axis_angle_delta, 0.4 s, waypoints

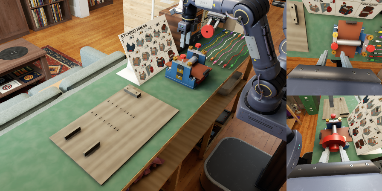R 493 -81 238, 0 76 -65, 100 0 0, 31. L 495 193 251, 0 0 -100, 0 -100 0, 41. Base. Camera -20 1146 773, 49 -59 -64, -76 -65 1

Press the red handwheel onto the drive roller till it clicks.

right position: 0.6 1.2 -13.6; rotation: 0.82 -0.01 0.57 0.9; gripper: 0.0
left position: 0.0 0.0 0.0; rotation: 0.99 -0.10 -0.13 0.1
